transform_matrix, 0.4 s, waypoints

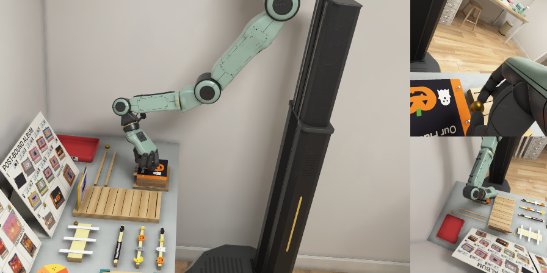R 496 18 89, -2 3 -100, -72 70 3, 7, tips 22 37 128, 24 73 131, 8 54 76, -13 52 67. Base. Camera 451 1596 1071, -10 -88 -46, -99 5 12
matrix: -0.698 -0.716 -0.022 0.496 -0.716 0.697 0.025 0.018 -0.003 0.034 -0.999 0.089; gripper: 0.007; thumb: 0.022 0.037 0.128; index: 0.024 0.073 0.131; middle: 0.008 0.054 0.076; ring: -0.013 0.052 0.067
base: 0.000 0.000 0.000

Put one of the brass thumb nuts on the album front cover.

matrix: -0.550 -0.835 -0.029 0.513 -0.835 0.550 0.020 0.036 -0.001 0.035 -0.999 0.070; gripper: 0.000; thumb: 0.023 0.042 0.126; index: 0.025 0.067 0.128; ring: -0.013 0.051 0.068
